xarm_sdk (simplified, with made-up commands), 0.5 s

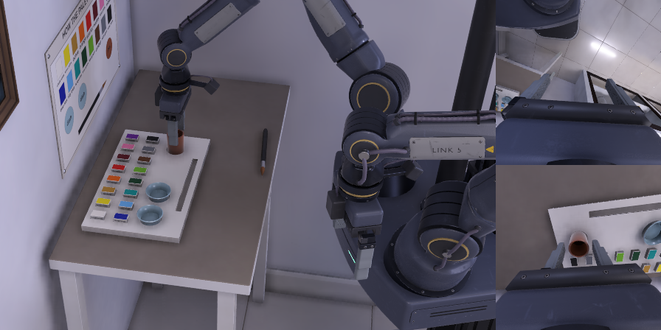R 468 -390 64, 0 1 -100, 37 93 0, 53. L 261 240 270, 0 0 -100, 0 100 0, 110. Base. Camera 643 1154 1209, -17 -76 -62, -98 20 3
right.set_servo_cartesian([467.6, -390.5, 64.1, 179.7, -0.2, 158.5])
right.set_gripper_position(408)
left.set_servo_cartesian([260.7, 240.5, 269.8, 179.9, -0.1, -180.0])
left.set_gripper_position(850)
base.move(0.0, 0.0, 0.0)

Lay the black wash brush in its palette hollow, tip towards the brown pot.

right.set_servo_cartesian([372.2, -376.0, 85.7, 179.8, -0.1, 122.4])
right.set_gripper_position(192)
left.set_servo_cartesian([260.6, 240.5, 269.8, 179.9, -0.1, -180.0])
